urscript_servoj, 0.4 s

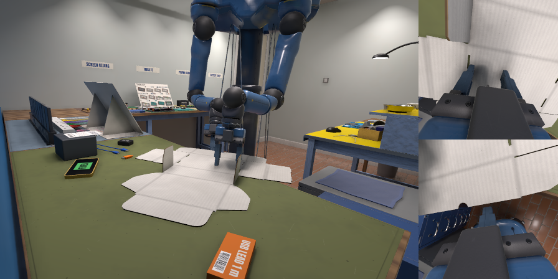R joints -41 -22 114 -17 -67 46, 353 -56 -9, 50 8 -86, 0 -100 -9, 0. L joints -20 17 82 -4 -89 20, 551 55 17, 18 0 -98, 0 -100 0, 62. Torso joints 695. Base. Camera 1262 208 272, -93 -29 -23, -31 95 4
servoj([-0.7197, -0.3847, 1.9895, -0.3019, -1.1632, 0.8018]) # right
rq_move(255) # right
servoj([-0.3550, 0.2985, 1.4271, -0.0611, -1.5549, 0.3500]) # left
rq_move(87) # left
set_torso([0.695])
set_base([0.000, 0.000, 0.0000])

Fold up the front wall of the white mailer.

servoj([-0.6160, -0.3614, 2.0677, -0.2106, -1.2121, 0.6765]) # right
rq_move(254) # right
servoj([-0.3511, 0.2980, 1.4048, -0.0527, -1.5323, 0.3471]) # left
set_base([0.000, 0.000, 0.0001])
